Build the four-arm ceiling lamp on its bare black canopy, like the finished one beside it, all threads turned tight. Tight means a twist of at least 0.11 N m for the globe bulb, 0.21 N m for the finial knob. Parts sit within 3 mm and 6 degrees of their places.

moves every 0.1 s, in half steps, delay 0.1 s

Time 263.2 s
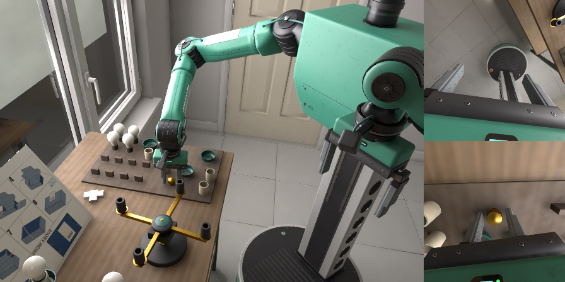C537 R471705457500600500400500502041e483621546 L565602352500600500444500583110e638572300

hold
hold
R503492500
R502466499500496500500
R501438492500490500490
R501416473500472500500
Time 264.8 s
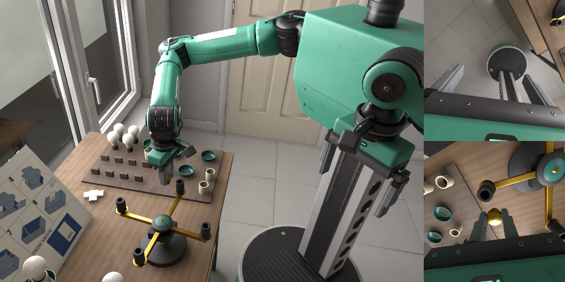C537 R472672424500600500468500405027e471611518 L565602352500600500444500583110e638572300

R503482428500416500500
R503488428498416501500
R505492427498416501500
R504502429498420501500
R502508436498426501500
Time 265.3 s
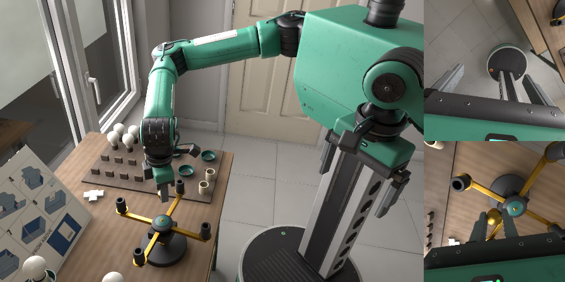C537 R472668404501600500543500410027e469608498 L565602352500600500444500583110e638572300

R503520456498446501500
R502526477498470501500
R501520494498488501500
hold
hold
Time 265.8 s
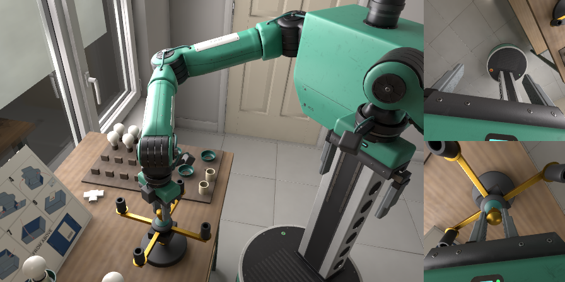C537 R473673393500600500576500435027e470609487 L565602352500600500444500583110e638572300

R503498503
hold
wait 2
R501498504
hold
hold
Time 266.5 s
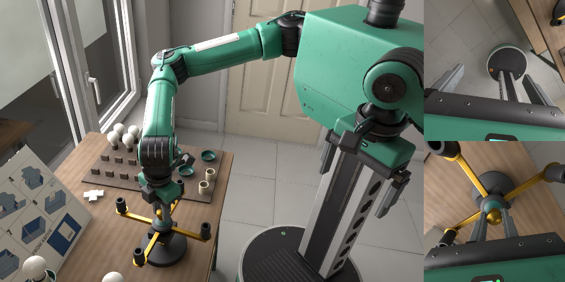C537 R473673393500600500576500435027e470609487 L565602352500600500444500583110e638572300

hold
R501502502
R500506503
R501508504
R501508504
R501508502
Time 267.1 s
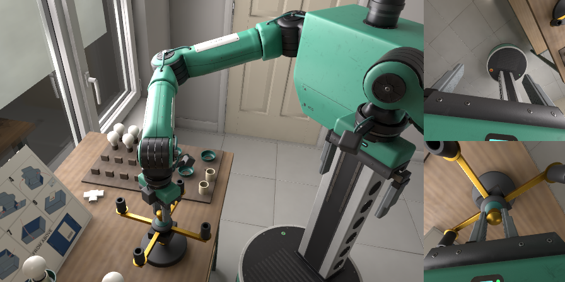C537 R473675394500600500576500435027e470610488 L565602352500600500444500583110e638572300

R501504502
R501502502
hold
hold
R501502502502544499500
R501502502502590499500
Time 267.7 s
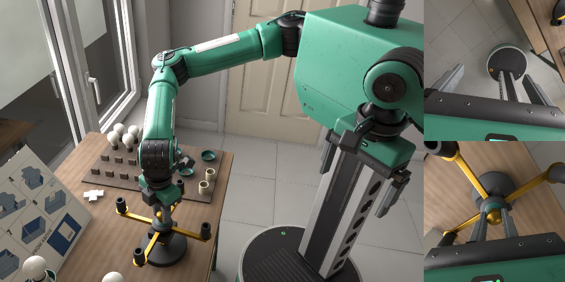C537 R473676394500600500576500435027e471610487 L565602352500600500444500583110e638572300

R501502502500610500500
R501502502500612500500
R501502502500612500500
R501502502500612500500
R501504502500614500500
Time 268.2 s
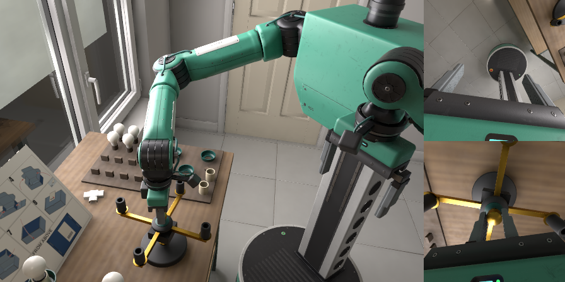C537 R473676394500600500495500400027e472614488 L565602352500600500444500583110e638572300

R500504503500614500500
R500504503500612500500
R500504503500612500500
R501504502502614499500
R503504503502614499500
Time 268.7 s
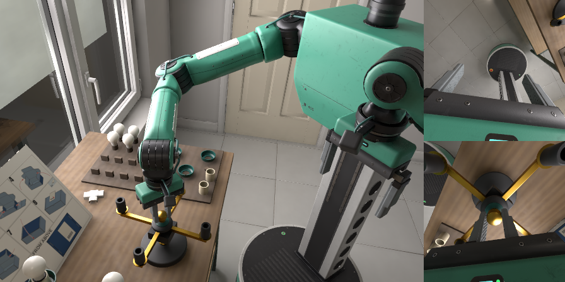C537 R473676394500600500412499452027e473619488 L565602352500600500444500583110e638572300

R503504503500612500500
R503504503500612500500
R503504503499614498500e515532496
R503504503500614500500
R503504503500612500500
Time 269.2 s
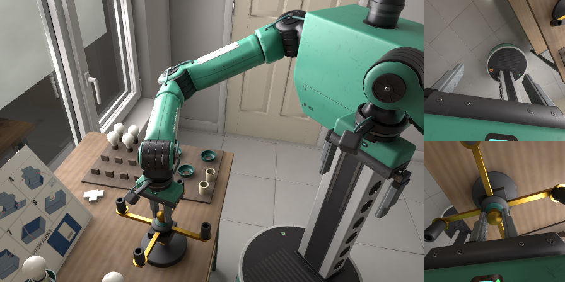C537 R473676394499600500413500549027e476625488 L565602352500600500444500583110e638572300

R503504503499612498500
R503504503500612500500
R503504503502614499500
R503504503500614497500
R503504503500612500500e524538491
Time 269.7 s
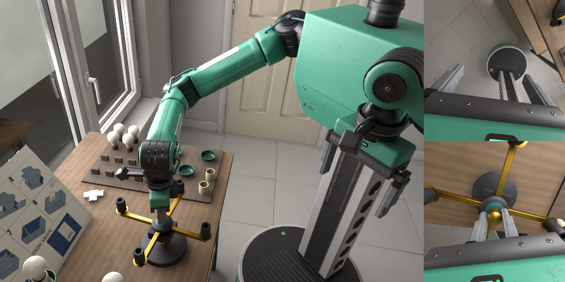C537 R473676394499600500496500600027e479632487 L565602352500600500444500583110e638572300

R503504503500612500500
R503504503500614500500
R503504503500614500500
R503504503499608498500
R503504503499580498500
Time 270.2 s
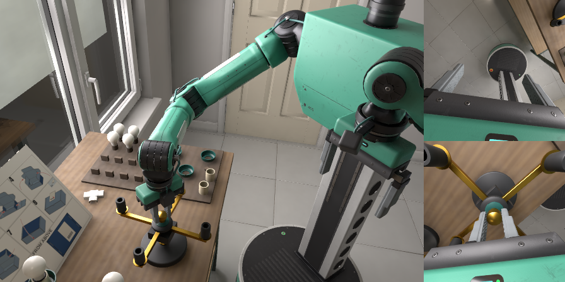C537 R473676394499600501583500556027e485640485 L565602352500600500444500583110e638572300

R503504503500550500500
R503504503502524499500
hold
R503504503500502500500
hold
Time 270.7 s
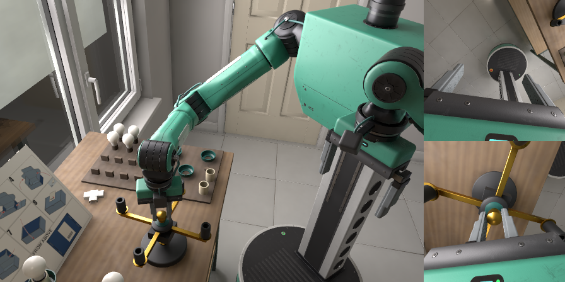C537 R473676394500600500598500517027e488644484 L565602352500600500444500583110e638572300

hold
R503504503500500500510
hold
hold
hold
R501498502500494500500
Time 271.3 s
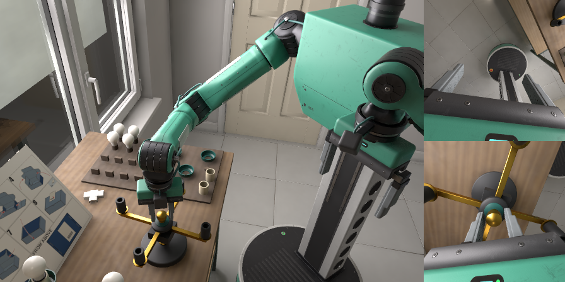C537 R473677394500600501599500517037e488644484 L565602352500600500444500583110e638572300

R500498503500456500500
R500496503500414500500
R500496503500394500500
R500496503499390498500
R501496502499388498500
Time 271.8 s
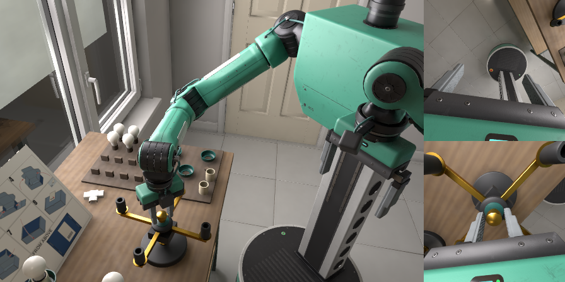C537 R473676394499600501578500563037e484639485 L565602352500600500444500583110e638572300

R500496503500390500500
R501496502498390501500
R501496502499390498500
R500498503500388500500e488478502
R500498503498388501500
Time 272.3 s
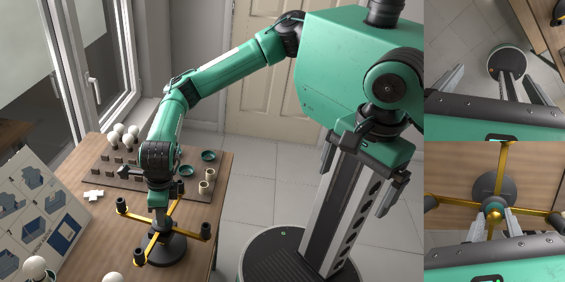C537 R473676394500600500488500599037e479631487 L565602352500600500444500583110e638572300

R503498503499390498500
R501496502500390500500
R501498502498390501500
R500498503497390500500
R501498504499390498500
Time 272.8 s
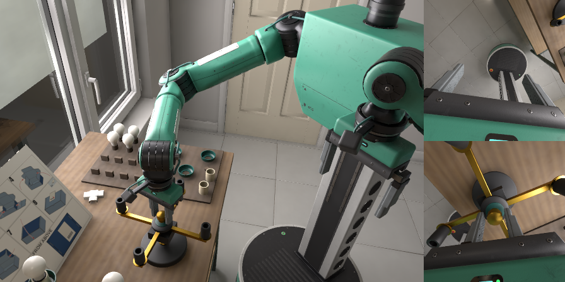C537 R473676393499600500409499542037e475624488 L565602352500600500444500583110e638572300

R501498502500388500500
R501498502500388500500
R501498502500390500500
R500498503498390501500
R500498503498390501500
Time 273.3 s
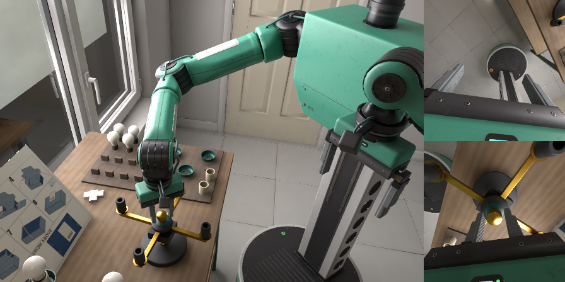C537 R473676394500600500416500445037e473618488 L565602352500600500444500583110e638572300

R501498504500390500500
R503498503500388500500
R501498502499388498500
R501498502499394498500
R500498503500422500500
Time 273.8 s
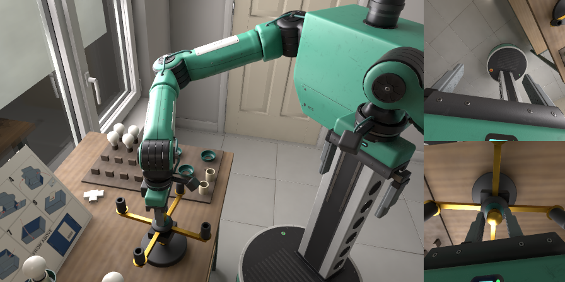C537 R473676394500600500502500400037e471613488 L565602352500600500444500583110e638572300

R500496503500452500483
R503498503500478500500
hold
hold
R501498502500508500500
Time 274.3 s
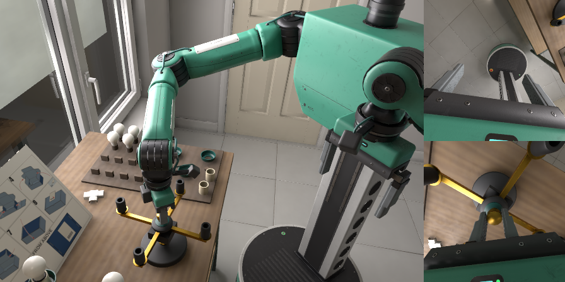C537 R473676394501600500542500409027e471611487 L565602352500600500444500583110e638572300

R501500502500544500500
R501500502500584500490
R501500502500606500500e507524499
R501500502500610500500
R501500502500612500500
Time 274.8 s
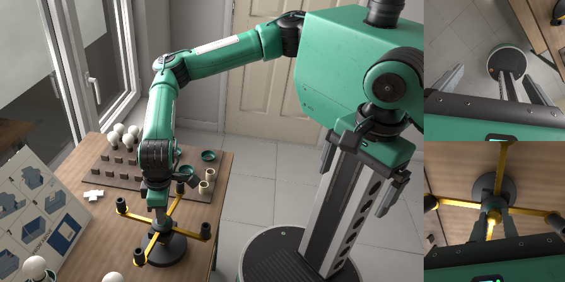C537 R473676394500600500492500400027e471614488 L565602352500600500444500583110e638572300

R501500502502612499500
R501500502502612499500
R501500502500610500500
R501500502500610500500
R501500502500610500500
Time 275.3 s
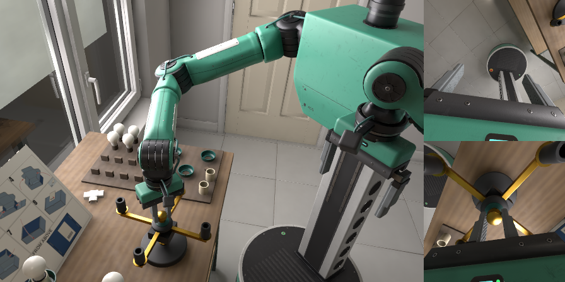C537 R473676394500600499411500454027e473619488 L565602352500600500444500583110e638572300

R501500502500612500500
R501500502502612499500
R501500502502610499500e516530495
R501500502500610500500
R501500502500612500500
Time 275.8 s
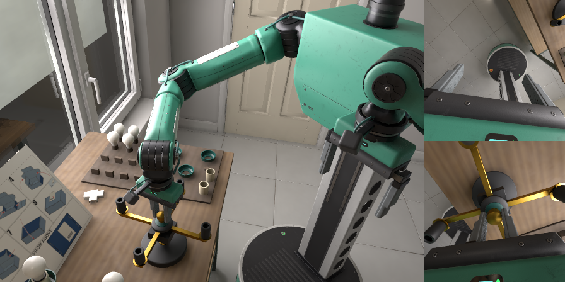C537 R473676394500600500414499551027e476625488 L565602352500600500444500583110e638572300

R501500502500612500500
R501500502500610500500
R501500502500610500500
R503500503500612500500
R503500503500612500500
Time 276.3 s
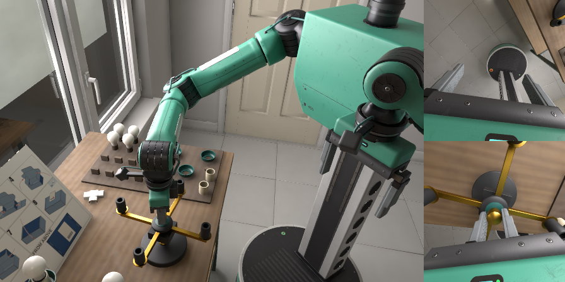C537 R473676394500600500497500600027e479632487 L565602352500600500444500583110e638572300

R503500503500610500500
R503500503500610500500
R503500503500610500500e527536486
R503500503500606500500
R503500503500580500500
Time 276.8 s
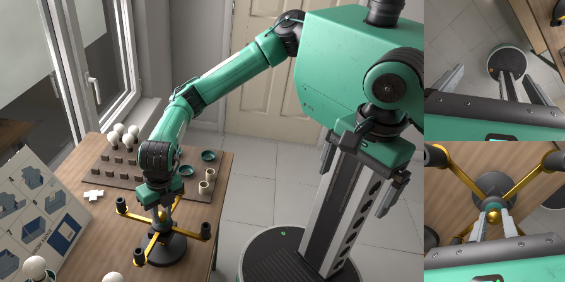C537 R473676394500600500583500556027e485640485 L565602352500600500444500583110e638572300

R503500503500550500500
R503500503500522500500
hold
R503500503500500500500
hold
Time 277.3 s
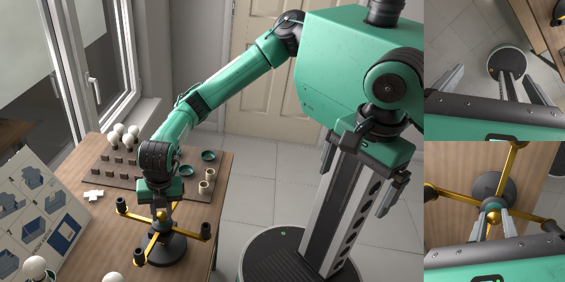C537 R473676394500600500599500517027e488643484 L565602352500600500444500583110e638572300

R503500503500500500510
hold
hold
R500498503
R500498503500492500500
R500498503500454500500
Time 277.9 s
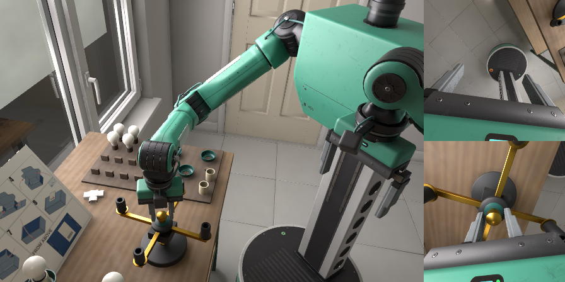C537 R473676394500600501599500516037e488643484 L565602352500600500444500583110e638572300

R501498502500414500500
R500498503499394498500
R500498503499390498500
R500498503500390500500
R500498503498390501500
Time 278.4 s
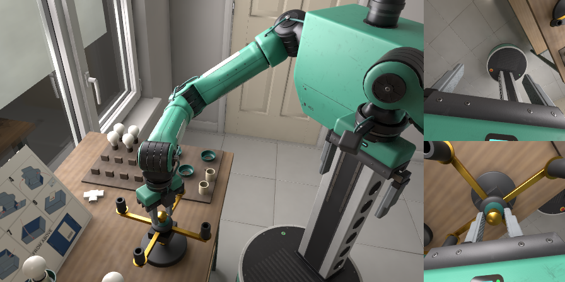C537 R473676394500600501563499577037e483637486 L565602352500600500444500583110e638572300

R501496502497388500500
R501498502499388498500
R500498503500390500500
R500498503500390500500
R501496502498390501500
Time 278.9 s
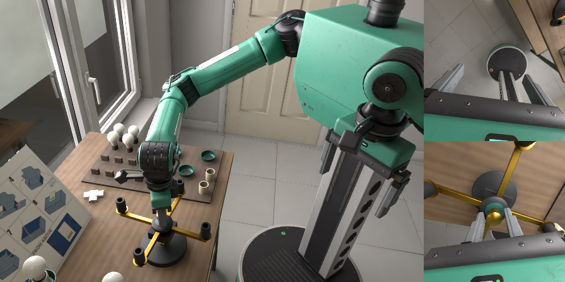C537 R473676394500600500468499595037e478629487 L565602352500600500444500583110e638572300

R501496502497390500500e490482500
R503498503500388500500
R501498504500388500500
R500498503498390501500
R501498502499390498500
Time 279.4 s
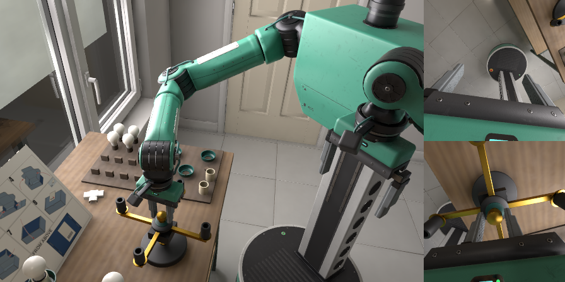C537 R473676394499600500403499523037e475623488 L565602352500600500444500583110e638572300

R503498500499390498500
R501498502500390500500
R500498503498388501500
R500498503500388500500
R500498503500390500500
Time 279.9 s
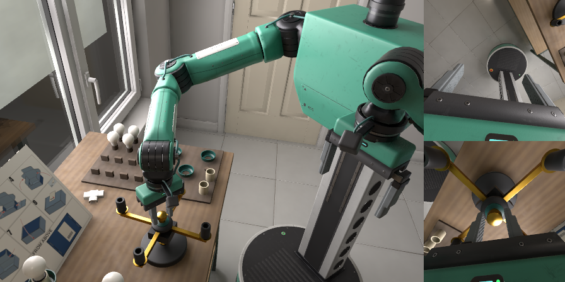C537 R473676394500600500429500430037e472617488 L565602352500600500444500583110e638572300

R501498502500390500500
R503498503498390501500
R503498503499394498500
R500498503499420498500
R500498503500452500483
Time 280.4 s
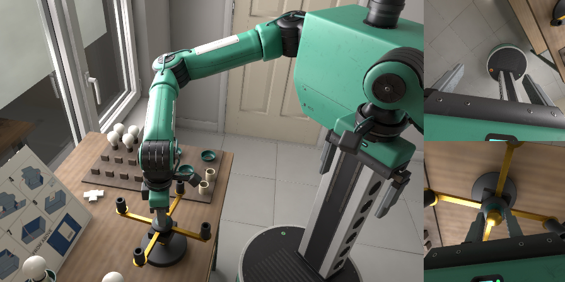C537 R473676394500600500521500402037e471612487 L565602352500600500444500583110e638572300

R501498504500478500500
hold
R501498502
hold
hold
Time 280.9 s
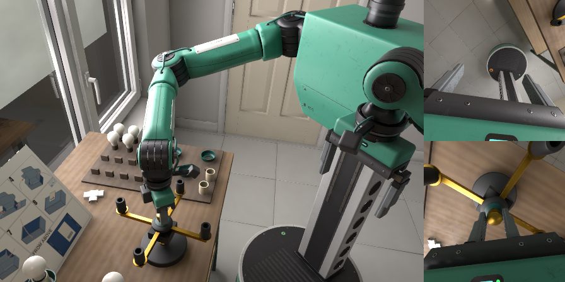C537 R473676394501600500542500409027e471611487 L565602352500600500444500583110e638572300

R501498502500508500500
R501498502500544500500
R501500502500584500490
R501500502500606500500
R501500502500612500500
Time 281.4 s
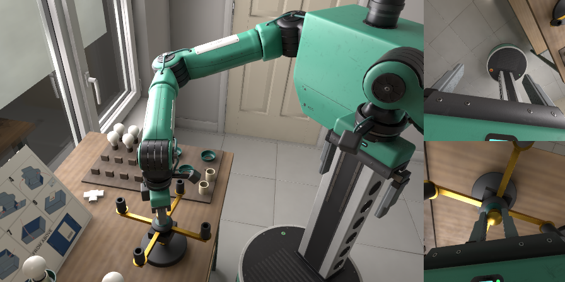C537 R473676394501600500512500401027e471612488 L565602352500600500444500583110e638572300

R501500502502612499500e509526498
R501500502502610499500
R500500503502610499500
R500500503502612499500
R500500503502612499500
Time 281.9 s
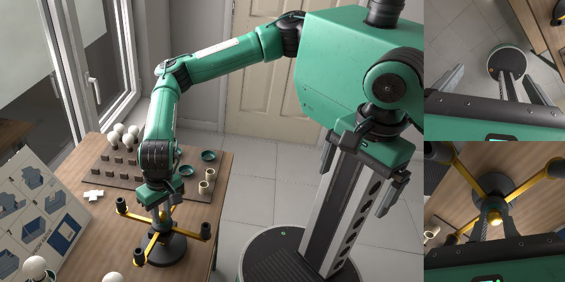C537 R473676394500600499423500437027e473618488 L565602352500600500444500583110e638572300

R501500502502610499500
R503500503500610500500
R503500503500612500500
R503500503502612499500
R503500503502610499500e515530493
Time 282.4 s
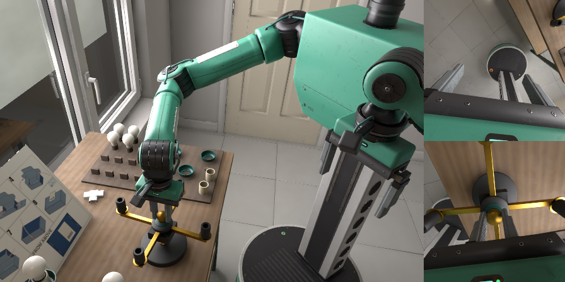C537 R473676394499600500405500533027e475623488 L565602352500600500444500583110e638572300

R503500503500610500500
R503500503500610500500
R503500503500610500500
R503500503500612500500
R503500503500612500500
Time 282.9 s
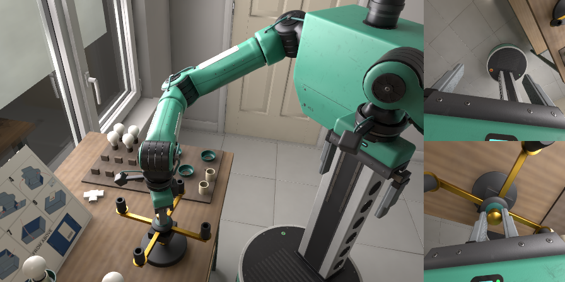C537 R473676394499600500477500597027e478630487 L565602352500600500444500583110e638572300

R503500503500610500500
R503500503500610500500
R503500503499610498500
R503500503499612498500e528536487
R503500503500606500500
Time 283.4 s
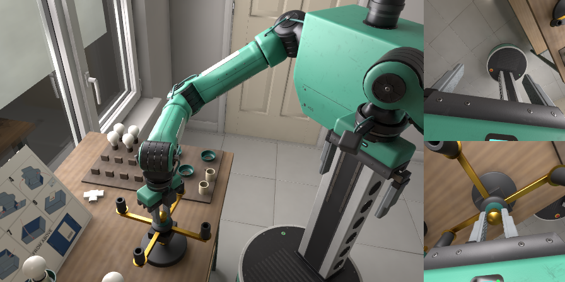C537 R473676394499600500570500571027e483637486 L565602352500600500444500583110e638572300

R503500503500580500500
R501500502500548500500
R501500502500522500500
hold
hold
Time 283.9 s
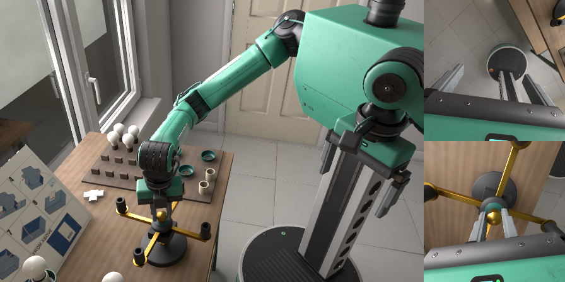C537 R473676394500600501598500517027e487643484 L565602352500600500444500583110e638572300

R501500502500500500510
hold
hold
hold
R503498503499492498500
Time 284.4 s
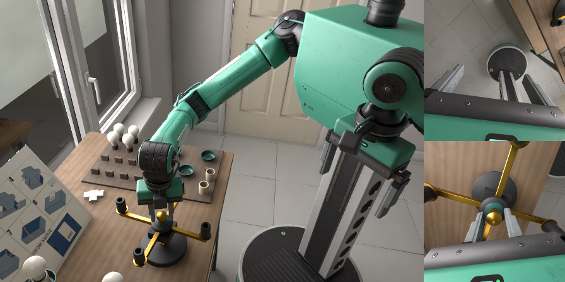C537 R473677394500600501599500517037e487643484 L565602352500600500444500583110e638572300

R501498504499454498500
R500498503500414500500
R500498503500394500500
R501498502500390500500
R500498503498390501500
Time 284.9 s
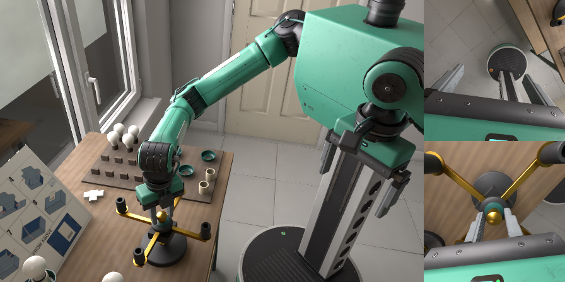C537 R473677394500600501577500563037e484638485 L565602352500600500444500583110e638572300

R500496503498390501500
R501496502499390498500
R503498503500390500500
R500498503500390500500
R500498503500388500500
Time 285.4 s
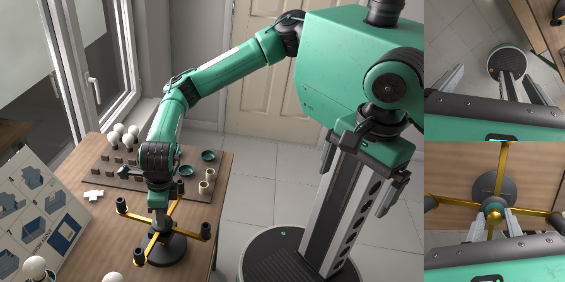C537 R473677394499600500488500599037e479630487 L565602352500600500444500583110e638572300

R501498502499388498500
R501498502499390498500
R500498503498390501500
R500498503498390501500e493484501
R503498503500388500500
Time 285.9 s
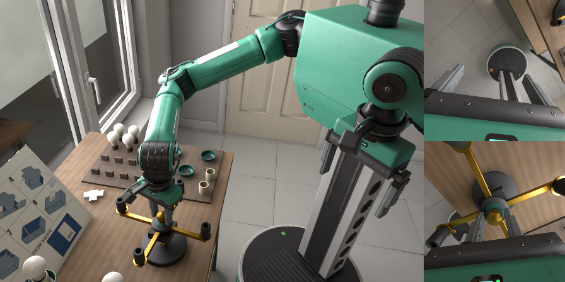C537 R473677394499600500409500542037e475623488 L565602352500600500444500583110e638572300

R504498502499388498500
R501498502499390498500
R500498503500390500500
R500498503498390501500
R503498503498390501500
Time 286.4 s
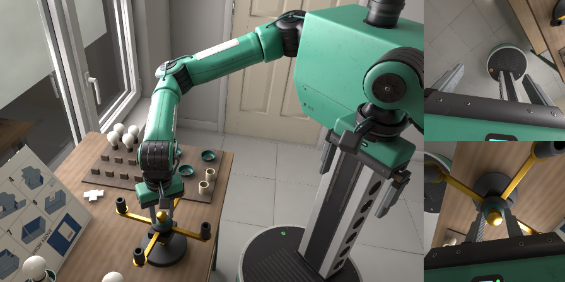C537 R473677394500600500416500445037e473618488 L565602352500600500444500583110e638572300

R501496502500388500500
R501496502500388500500
R500498503500390500500
R501500504500396500500
R500498503500420500500
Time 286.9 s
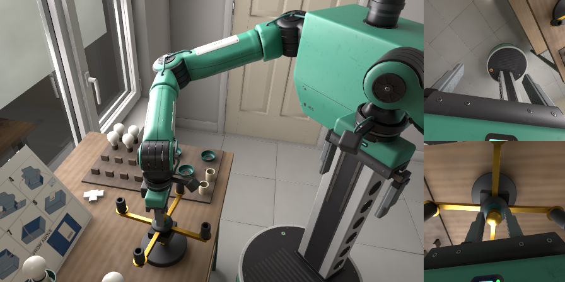C537 R473677394500600500502500400037e471613487 L565602352500600500444500583110e638572300

R501498502499450498483
R501498502499478498500
R500498503500494500500
hold
R501498502500508500500
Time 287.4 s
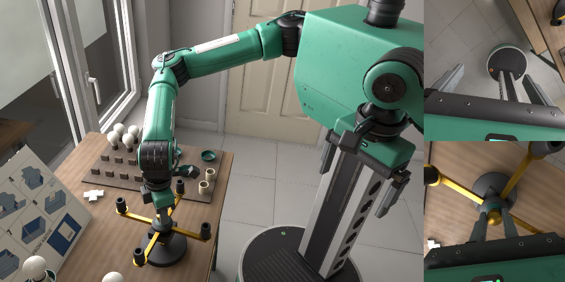C537 R473677394501600500542500409027e471611487 L565602352500600500444500583110e638572300

R501498502500546500500
R501498502500586500490
R501498502500606500500
R500498503500610500500
R500498503500610500500
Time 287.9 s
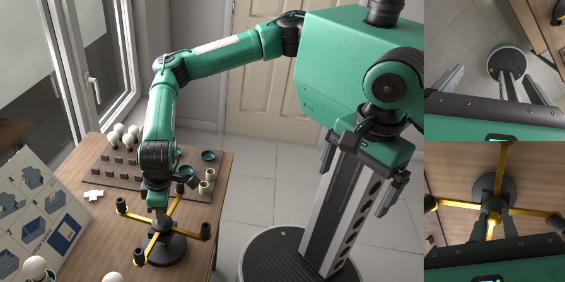C537 R473677394501600500492500400027e471613488 L565602352500600500444500583110e638572300

R500498503502612499500e509526498
R500498503502612499500
R500498503502610499500
R500498503502610499500
R501498504502612499500
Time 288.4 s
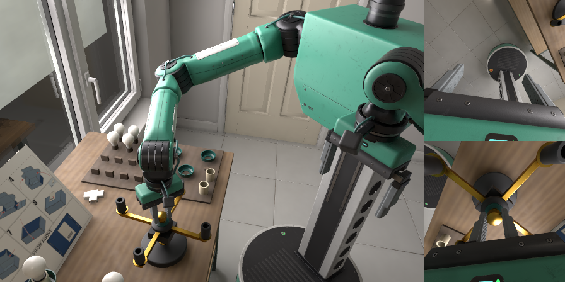C537 R473677394500600499411500454027e473619488 L565602352500600500444500583110e638572300

R503498503502612499500
R503498503502610499500
R503498503500610500500
R503500503500612500500
R503500503500612500500
